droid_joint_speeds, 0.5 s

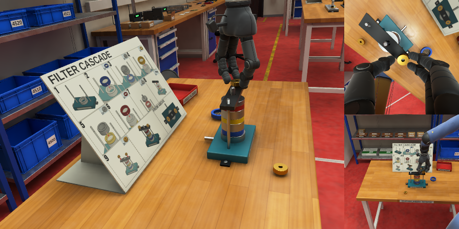R joints 133 17 -144 105 -44 30 -111, 771 -132 1011, 0 0 -100, 21 -98 0, 33, tips 0 -28 177, 15 27 178, -15 26 178. Torso joints 657. Base. Camera 1040 574 1254, -11 -90 -41, -98 16 -9

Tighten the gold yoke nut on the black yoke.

[-0.03, 0.03, 0.05, -0.01, -0.06, -0.01, 0.07, 0.87, 0.000, 0.013, 0.000, 0.000, -0.006, 0.000, 0.000, -0.008, -0.001, 0.000, 0.000, 0.000, 0.000]
